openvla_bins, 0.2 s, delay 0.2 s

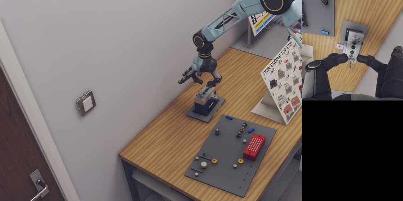R 268 -82 1976, 10 73 68, -90 -22 37, 23, tips 0 -25 158, 30 119 162, 0 21 160, -30 121 161. Camera 1424, -14 -75 -65

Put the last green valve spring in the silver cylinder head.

124 140 107 122 94 95 37 128 128 128 128 129 127 128 128 128 128 128 128
